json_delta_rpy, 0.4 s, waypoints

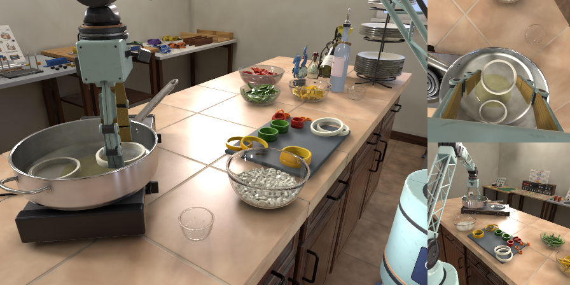R 576 -679 156, -1 1 -100, 76 65 0, 108. Base. Camera 1004 -106 493, -73 -53 -43, -59 81 0

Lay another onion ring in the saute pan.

{"arm": {"position": {"x": -0.2, "y": 0.3, "z": -13.8}, "rotation": {"roll": -0.5, "pitch": -0.6, "yaw": 0.0}, "grip": 0.59}, "base": {"forward": -0.1, "left": 0.0, "turn_left": 0.0}}
